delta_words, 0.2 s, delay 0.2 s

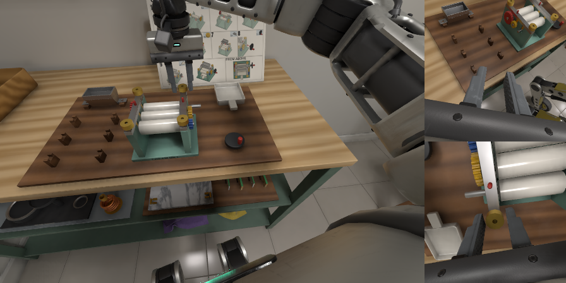R -78 235 386, 0 100 0, -98 0 -20, 31. L -414 127 117, 46 64 62, 81 0 -59, 26. Base. Head -19 50. Camera 1166, 0 77 64, 100 0 0

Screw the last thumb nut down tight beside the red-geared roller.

R ccw 6 L right 0 B500500500 E501500
